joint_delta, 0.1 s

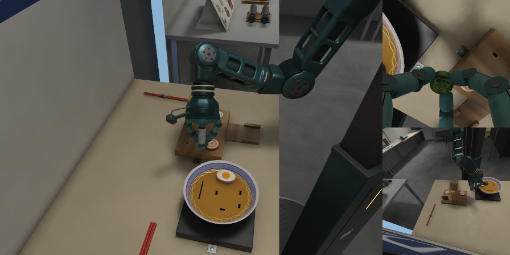R joints -68 13 102 41 -105 111, 155 373 141, 1 1 -100, 88 -47 0, 23, tips 0 -24 152, 13 7 152, -19 11 152. Torso joints 829. Base. Camera -349 635 729, 66 -30 -69, -43 -90 -2

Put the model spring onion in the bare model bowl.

R432488553494504578485t500514494i486492492m516490492 B500500500
